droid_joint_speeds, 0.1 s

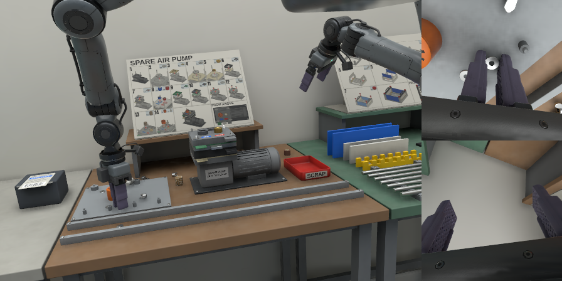R joints -19 2 5 138 -2 -81 -15, 417 -288 1135, 60 -8 -79, -17 96 -23, 94. L joints 67 47 -119 69 -42 0 -144, 450 423 877, 0 0 -100, -98 -18 0, 17. Torso joints 642. Base. Camera -491 621 1268, 85 -46 -24, -49 -87 -9

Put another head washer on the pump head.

[0.01, 0.00, 0.00, 0.00, 0.00, -0.01, 0.00, 0.00, 0.14, 0.08, 0.01, 0.16, -0.12, -0.03, 0.03, 0.88, -0.001, 0.000, 0.000, 0.00]
